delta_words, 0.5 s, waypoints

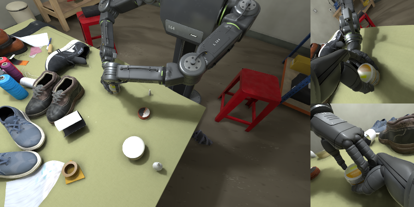R -196 606 499, 60 56 -57, -70 0 -72, 27, tips 13 10 105, 13 62 105, 5 38 52, -8 36 47, -19 35 43. L -189 578 497, 0 100 0, 56 1 -83, 57, tips 12 -4 105, 20 -74 106, 5 -73 105, -8 -34 49, -18 -34 44. Camera 624, 3 83 56, 100 -4 0

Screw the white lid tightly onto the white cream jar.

R right 0 close 15t503538488i505465486m500500500r500499500l500500500 L left 1 up 8 ccw 12 open 12t500504500i500494499m501489499r500500506l500501505
